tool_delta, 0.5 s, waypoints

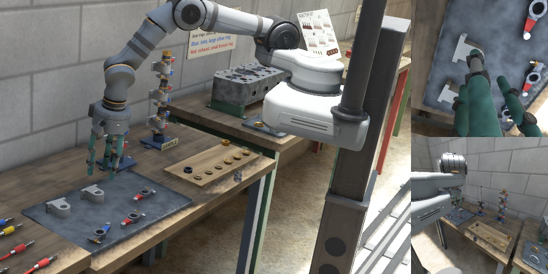R -209 701 1419, -11 99 5, 88 7 47, 56. Base. Camera 812, 4 37 93, 99 -12 0

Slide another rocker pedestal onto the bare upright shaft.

R499501552498502509500
